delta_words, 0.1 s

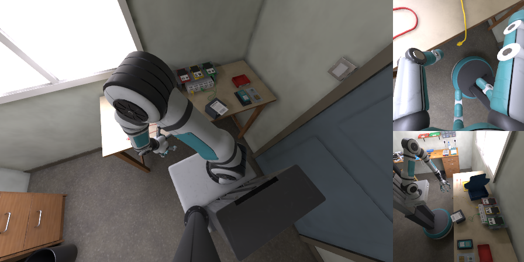R -182 779 315, 24 89 39, 51 23 -83, 89, tips 0 -58 147, 113 -37 129, 29 40 147, -29 40 147, -113 -37 129. Base. Camera 1692, 0 89 46, 100 0 0

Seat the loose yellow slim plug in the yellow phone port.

R right 1 down 9 near 2 tipaway 4 ccw 3 tipright 3 close 19t500508500i499500501m493490500r507490500l500500500 B500500500
